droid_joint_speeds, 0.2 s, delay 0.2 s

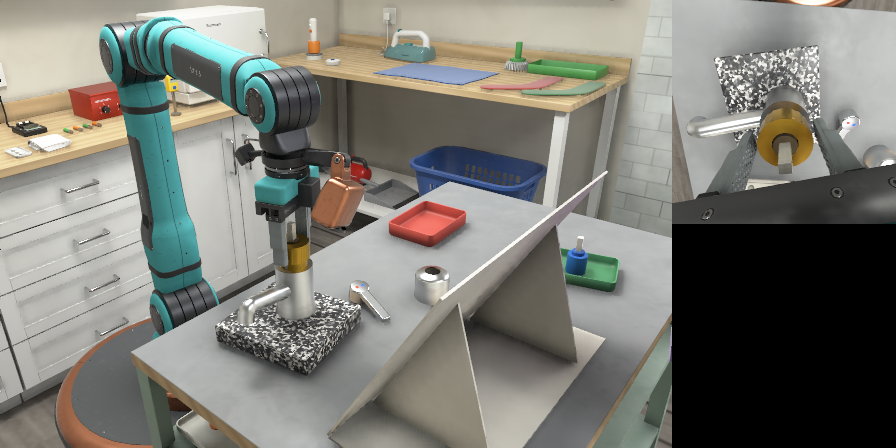R joints 26 -9 105 0 85 -28, 511 -216 145, 0 0 -100, -4 100 0, 61. Camera 933 -883 551, -42 80 -43, 89 45 -3

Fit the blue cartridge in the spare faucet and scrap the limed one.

[0.00, 0.00, 0.00, 0.01, 0.01, 2.08, 0.44]
